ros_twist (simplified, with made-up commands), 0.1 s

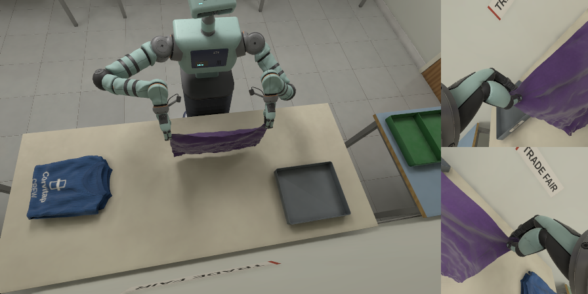R 504 -233 318, 19 0 -98, 98 0 19, 0, tips 13 36 102, 17 46 104, 4 45 104. L 501 212 319, 19 1 -98, -98 -1 -19, 0, tips 13 -37 102, 17 -45 104, 4 -44 104. Base. Camera 955 -130 1202, -39 12 -92, 15 99 6

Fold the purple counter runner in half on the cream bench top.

right_twist: {linear: {x: -0.021, y: -0.001, z: 0.064}, angular: {x: 0.00, y: -0.04, z: 0.00}}
right_gripper: {position: 0.000}
right_thumb: {thumb_x: 0.000, thumb_y: 0.000, thumb_z: 0.000}
right_index: {index_x: 0.000, index_y: 0.000, index_z: 0.000}
right_middle: {middle_x: 0.000, middle_y: 0.000, middle_z: 0.000}
left_twist: {linear: {x: -0.026, y: 0.003, z: 0.065}, angular: {x: -0.03, y: -0.03, z: 0.01}}
left_gripper: {position: 0.000}
left_thumb: {thumb_x: 0.000, thumb_y: 0.000, thumb_z: 0.000}
left_index: {index_x: 0.000, index_y: 0.000, index_z: 0.000}
left_middle: {middle_x: 0.000, middle_y: 0.000, middle_z: 0.000}
cmd_vel: {linear: {x: 0.000, y: 0.000}, angular: {z: 0.00}}
